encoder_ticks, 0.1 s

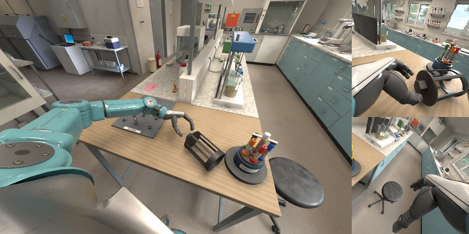R joints 22 105 5 115 96 -70 28, 415 -419 315, 0 0 -100, 100 0 0, 96, tips 15 -12 123, 21 106 124, 4 106 125. L joints 56 63 -70 87 141 -42 -17, 479 223 72, -28 -77 -57, -94 34 0, 56, tips 15 -11 124, 24 -82 125, 6 -82 125. Torso joints 353. Base. Head 34 42. Camera 123 47 516, 62 42 -67, 56 -83 0
2295,3241,2108,3362,3143,1253,2363,96,15,-12,123,21,106,124,4,106,125,2684,2767,1250,3043,3649,1575,1855,56,15,-11,124,24,-82,125,6,-82,125,353,0,0,2048,2434,2523

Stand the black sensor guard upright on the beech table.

2294,3241,2108,3362,3143,1253,2363,96,15,-12,123,21,106,124,4,106,125,2681,2764,1248,3050,3645,1586,1857,56,15,-11,124,24,-82,125,6,-82,125,353,0,0,2048,2433,2523
